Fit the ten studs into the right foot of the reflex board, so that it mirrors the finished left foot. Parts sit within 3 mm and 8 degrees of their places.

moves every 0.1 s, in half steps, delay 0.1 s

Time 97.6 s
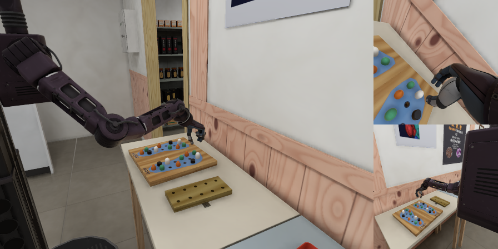C519 R509594462509600504583491555027t512519604i520559605m505559605r492534553l482533549e441559397

R443472447513500471500
R452488457510500478500r500500501
R465498468507500488500
R481502482502500494500
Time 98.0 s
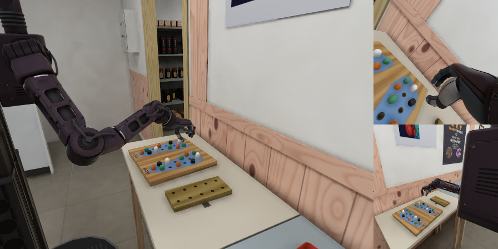C519 R499587452528595513579469553027t512520604i520559605m505559605r492534555l482533550e430563379

R489502494
R496500499
R498500499500500500500
hold
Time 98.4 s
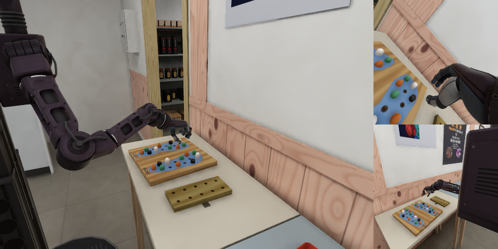C519 R497587449531594514578467553027t512520604i520559605m505559605r492534555l482533550e426564376

hold
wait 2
R499502504
hold
R499500502
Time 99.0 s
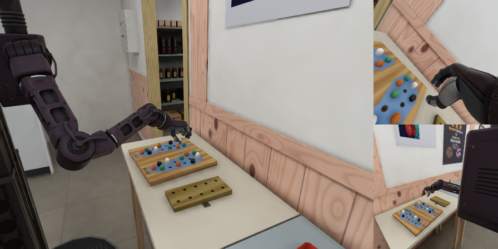C519 R497587449531594514578467553027t512520604i520559605m505559605r492534555l482533550e426564376

hold
hold
hold
hold
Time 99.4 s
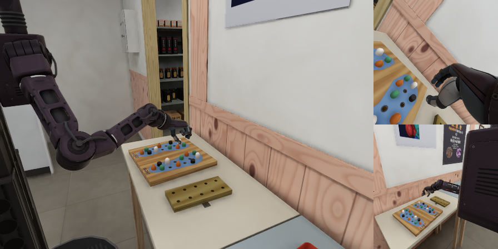C519 R497587449531594514578467553027t512520604i520559605m505559605r492534555l482533550e426564376

hold
hold
hold
hold
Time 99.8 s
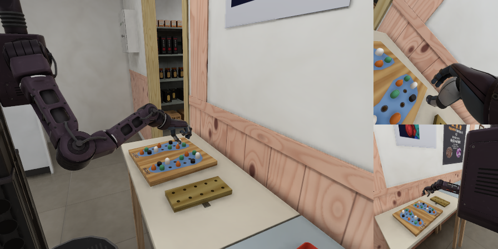C519 R497587449531594514578467553027t512520604i520559605m505559605r492534555l482533550e426564376

done
